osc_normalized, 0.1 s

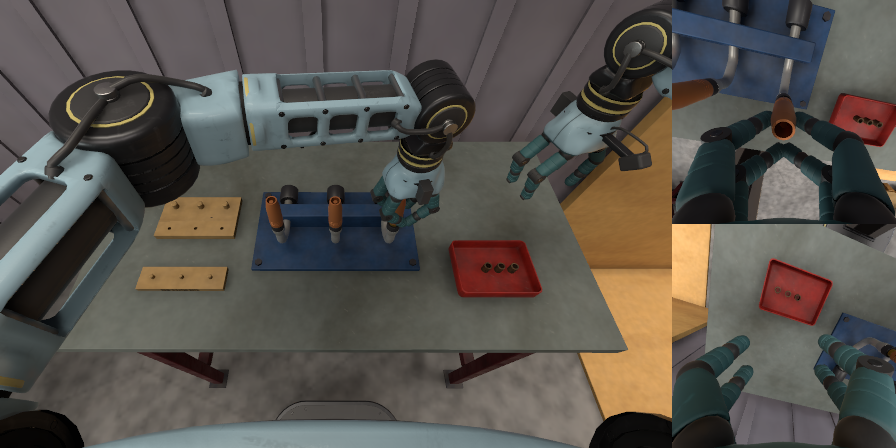R 475 -339 235, 0 0 -100, -32 95 0, 69, tips 18 -42 131, 19 43 131, -19 42 131, -19 -43 131. L 439 -113 187, 2 -1 -100, 19 -98 1, 16, tips 18 15 131, 19 -17 130, -19 -5 127, -19 5 127. Base. Head 0 57. Camera 124 -2 633, 55 0 -84, 0 -100 0

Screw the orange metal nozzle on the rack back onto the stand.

[0.000, 0.000, 0.000, 0.000, 0.000, 0.000, -0.25, 0.000, 0.000, 0.000, 0.000, 0.000, 0.000, 0.000, 0.000, 0.000, 0.000, 0.000, 0.000, 0.002, -0.010, -0.013, 0.001, -0.005, 0.106, 0.99, 0.000, 0.000, 0.000, 0.000, 0.000, 0.000, 0.000, 0.000, 0.000, 0.000, 0.000, 0.000, 0.000, 0.000, 0.000, 0.000, 0.000]
